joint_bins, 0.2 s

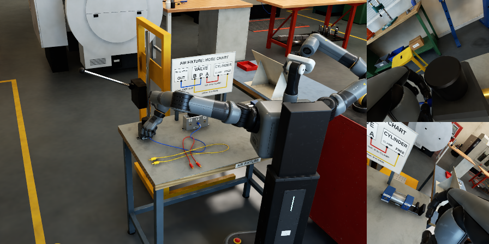R joints 112 96 -65 118 -74 88 -131, 401 -153 363, -1 4 -100, 100 7 -1, 12, tips 17 26 107, 26 67 109, 6 44 75, -13 40 67. L joints 80 111 -104 90 -103 84 -53, 362 633 32, 9 2 -100, 64 -77 4, 0, tips 15 -37 106, 25 -54 109, 6 -45 63, -14 -43 57. Torso joints 597. Base. Camera -1373 721 1070, 87 -14 -48, -14 -99 3

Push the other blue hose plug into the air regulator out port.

127 126 127 126 127 128 127 33 128 128 128 128 128 128 128 128 128 128 128 128 128 128 128 128 128 128 128 1 128 128 128 128 128 128 128 128 128 128 128 128 128 128 128 128
